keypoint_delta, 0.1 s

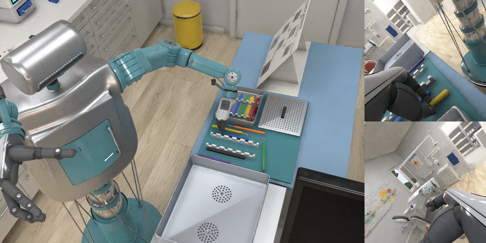R -271 527 343, 95 10 -30, -31 11 -94, 96, tips 15 -12 123, 21 106 124, 4 106 125. L 63 1207 1022, 1 100 0, 35 0 93, 0, tips 14 -37 124, 16 -57 126, 7 -44 74. Base. Camera 1233, -7 75 66, 100 9 0

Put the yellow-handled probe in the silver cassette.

R500500500 L494499502502500505499500496t501498499i500501500m500500500 B500500500
